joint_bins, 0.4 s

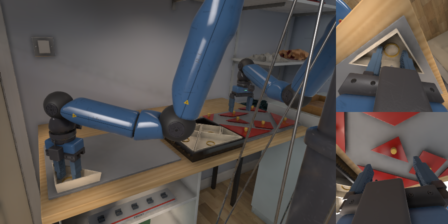R joints -2 18 91 0 -109 2, 540 -199 87, 0 0 -100, 0 -100 0, 94. L joints 69 8 94 0 -102 80, 224 596 30, 0 1 -100, 51 86 0, 43. Torso joints 734. Base. Camera -385 472 438, 90 -27 -33, -28 -96 3

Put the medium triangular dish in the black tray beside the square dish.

128 128 128 128 128 128 255 128 128 124 128 131 128 65 128 128 128 128
